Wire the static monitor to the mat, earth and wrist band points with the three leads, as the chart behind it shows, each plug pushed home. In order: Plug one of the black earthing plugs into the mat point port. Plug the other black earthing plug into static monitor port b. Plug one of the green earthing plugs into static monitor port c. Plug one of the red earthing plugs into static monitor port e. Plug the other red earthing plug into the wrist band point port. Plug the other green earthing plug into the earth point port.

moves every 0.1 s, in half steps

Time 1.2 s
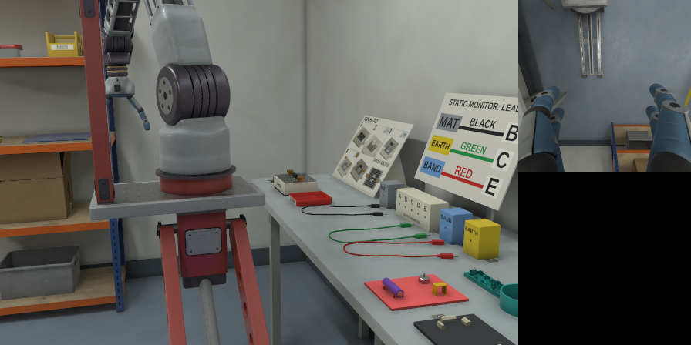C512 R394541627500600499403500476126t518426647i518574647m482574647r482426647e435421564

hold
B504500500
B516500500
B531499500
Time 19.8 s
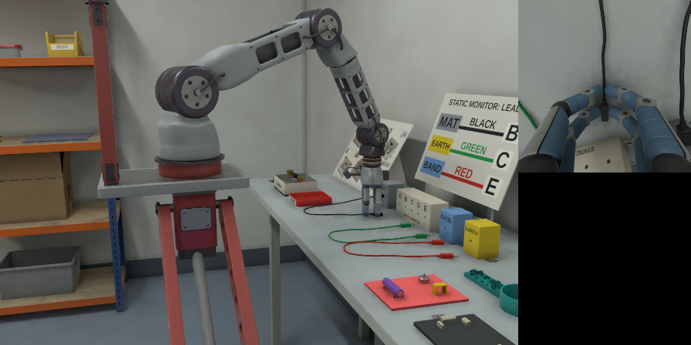C512 R586614639500600500513499599001t518491647i518508647m482512647r482487647e540474611

Rt500508497i500489495m500487495r500513495
Rt500524486i500467478m500463478r500536479
Rt500537471i500452455m500449455r500551457
Rt500539467i500450448m500446447r500554449
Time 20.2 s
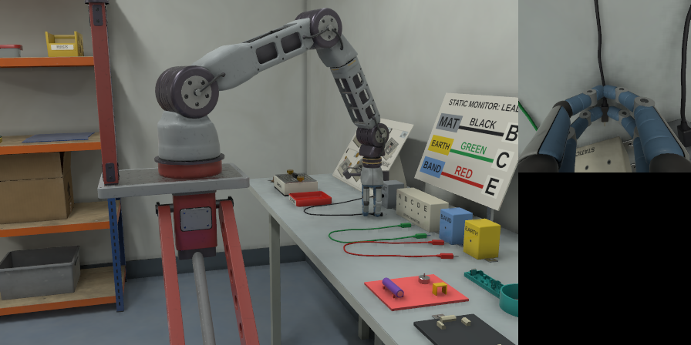C512 R586615639500600500513500599000t518495646i518504645m482510646r482490646e540474611

Ri500452450r500553449
Rr500552450
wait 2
R500488500
R501472497498498501500
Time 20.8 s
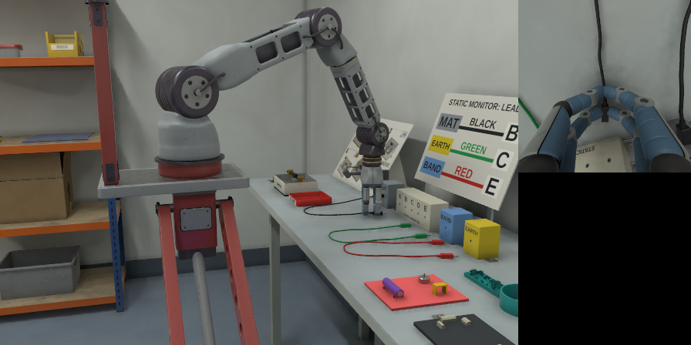C512 R586614639500600500513500599000t518495645i518504645m482511646r482490645e540473611

R507462487498488501500
R511462474501478502500
R517472461501470502500
R522486453499466503500
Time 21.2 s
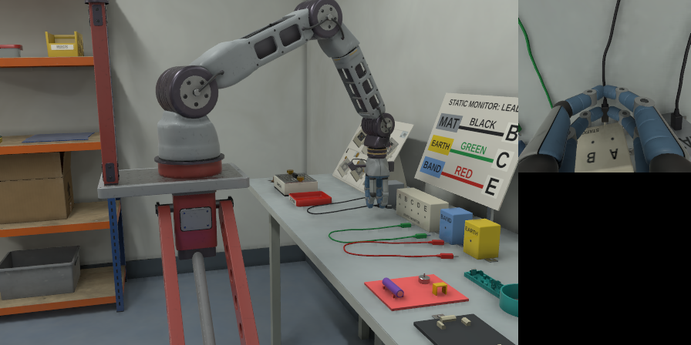C512 R589606633499600500495500600000t518495645i518504645m482511646r482490645e539468607

R526496452498464501500
R528498455498468501500
R525502470500478500500
R521504484500490500500
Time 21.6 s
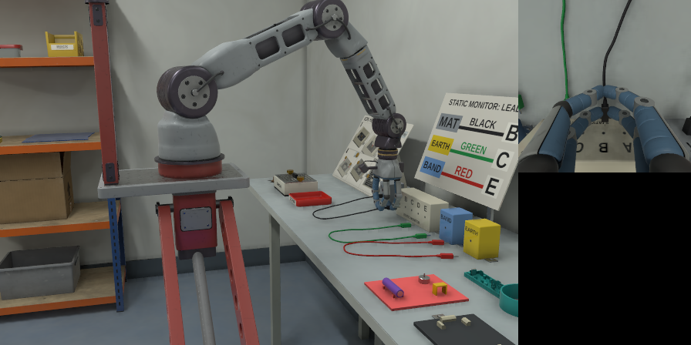C512 R595606625499600500475500597000t518495645i518504645m482511646r482490645e543468601

R512502493
hold
hold
hold
R505502504502500495500
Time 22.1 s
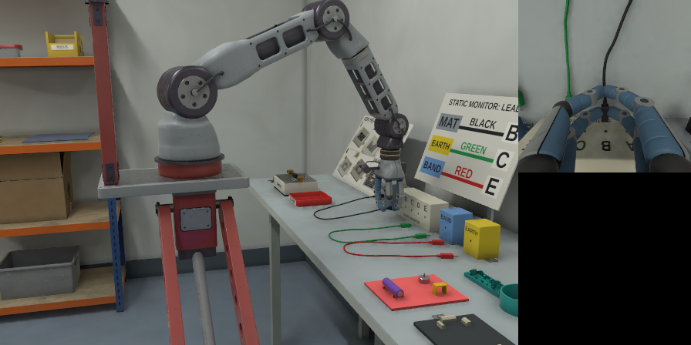C512 R596606624498600500475500597000t518495645i518504645m482511646r482490645e543469600

R513504507502500492500
R512502505502500495500
R511500503
R510500501
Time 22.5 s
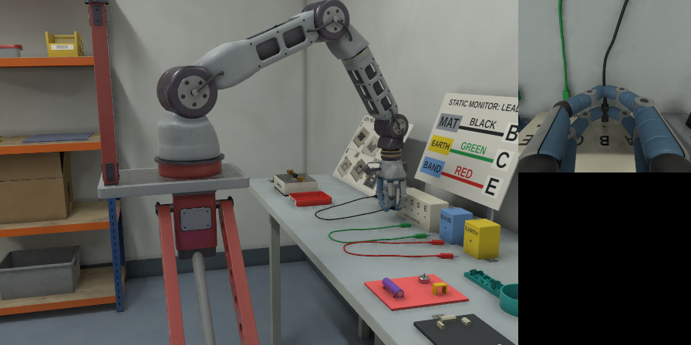C512 R598607626502600501475500597000t518495645i518504645m482511646r482490645e543470601

R510500501
hold
hold
R503500501
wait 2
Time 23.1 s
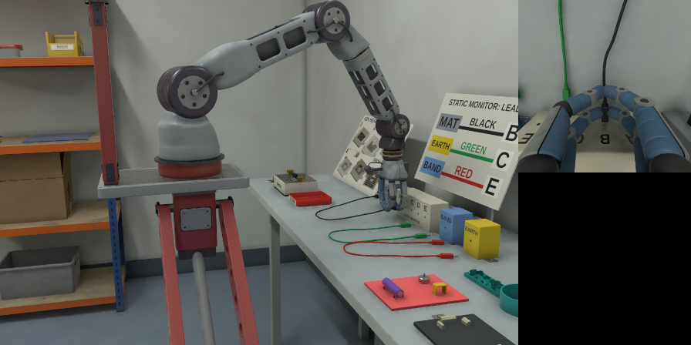C512 R599607626502600501475500597000t518495645i518504645m482511646r482490645e544470601

R510500501
R516500505
R518500504
R519498505
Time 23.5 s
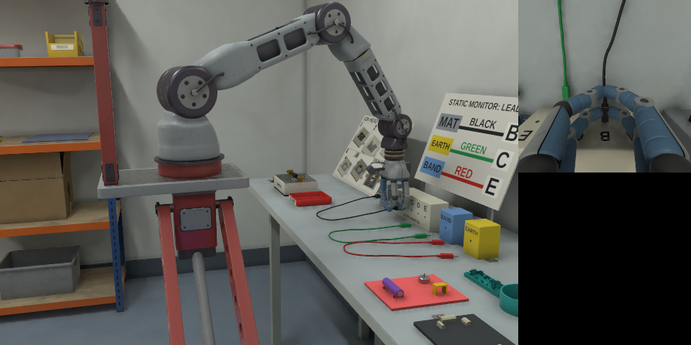C512 R601607626502600501475500597000t518495645i518504645m482511646r482490645e544472601

R521500505
R518500504
R518500504501500497500
hold
hold
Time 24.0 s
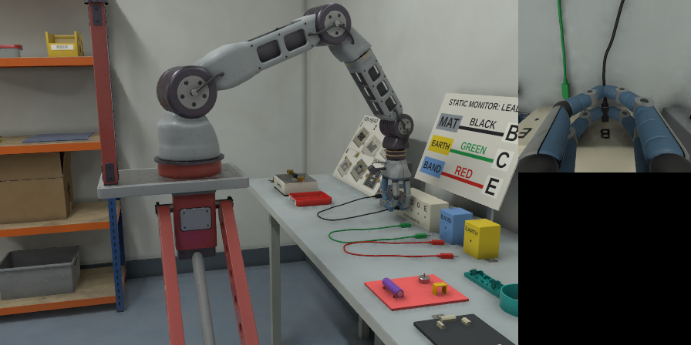C512 R602607626502600500475500597000t518495645i518504645m482511646r482490645e545472601

R511500503
R504500503
R501500502
R498500501
